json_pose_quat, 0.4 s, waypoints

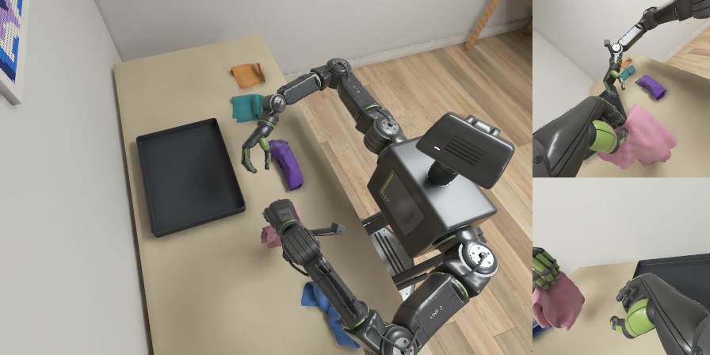R 439 -283 941, 2 82 -57, 100 1 6, 28, tips 15 26 124, 21 69 125, 4 69 125, -13 69 122, -27 71 109. L 445 -60 994, 1 -19 -98, 6 98 -19, 0, tips 16 -45 121, 20 -60 125, 4 -58 124, -13 -53 122, -28 -56 109. Base. Camera 618 275 1835, -18 -49 -85, -94 33 0
{"right": {"position": [0.439, -0.283, 0.941], "rotation": [0.312, -0.612, -0.640, -0.344], "gripper": 0.028, "thumb": [0.015, 0.026, 0.124], "index": [0.021, 0.069, 0.125], "middle": [0.004, 0.069, 0.125], "ring": [-0.013, 0.069, 0.122], "little": [-0.027, 0.071, 0.109]}, "left": {"position": [0.445, -0.060, 0.994], "rotation": [0.006, 0.029, 0.995, -0.094], "gripper": 0.000, "thumb": [0.016, -0.045, 0.121], "index": [0.020, -0.060, 0.125], "middle": [0.004, -0.058, 0.124], "ring": [-0.013, -0.053, 0.122], "little": [-0.028, -0.056, 0.109]}, "base": [0.000, 0.000, 0.000]}

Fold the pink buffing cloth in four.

{"right": {"position": [0.438, -0.280, 0.945], "rotation": [0.322, -0.596, -0.654, -0.336], "thumb": [0.015, 0.025, 0.124], "little": [-0.027, 0.072, 0.109]}, "left": {"position": [0.436, -0.056, 1.009], "rotation": [0.029, 0.144, 0.984, -0.105], "thumb": [0.017, -0.054, 0.117], "index": [0.020, -0.049, 0.121], "middle": [0.005, -0.054, 0.123], "ring": [-0.013, -0.054, 0.122]}}
